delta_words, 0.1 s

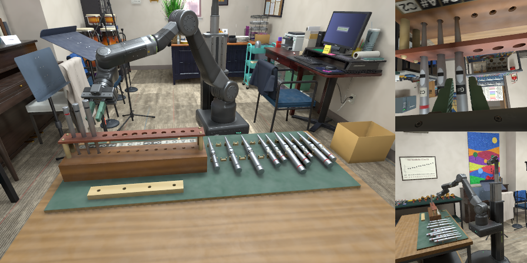R -357 328 698, -1 50 -87, 100 0 -1, 23. Base. Camera 541, 0 48 88, 100 0 0

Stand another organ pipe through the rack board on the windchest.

R right 8 up 5 away 25 tipaway 2 ccw 1 B500500500
